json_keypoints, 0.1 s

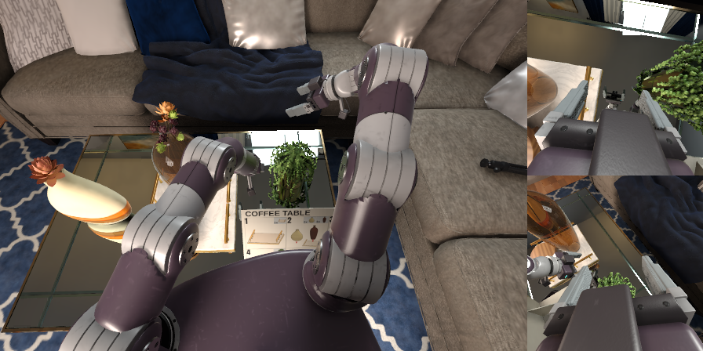R 593 -318 411, 53 55 -65, 75 -65 7, 94. L 552 -124 164, 51 -8 -86, -27 -96 -7, 94. Base. Camera 9 -23 980, 51 -16 -85, -30 -95 0
{"right": {"points": [529.0, -383.5, 488.8, 550.0, -280.8, 407.3, 635.6, -355.0, 415.0]}, "left": {"points": [491.3, -114.2, 266.4, 536.7, -178.3, 159.3, 567.9, -69.3, 167.8]}, "base": [0.0, 0.0, 0.000]}

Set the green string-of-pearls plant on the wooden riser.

{"right": {"points": [524.9, -418.5, 450.2, 554.1, -319.1, 367.2, 631.1, -402.6, 372.1]}, "left": {"points": [496.3, -119.0, 227.1, 548.0, -189.0, 126.8, 567.7, -77.1, 123.2]}, "base": [0.0, -0.1, 0.000]}
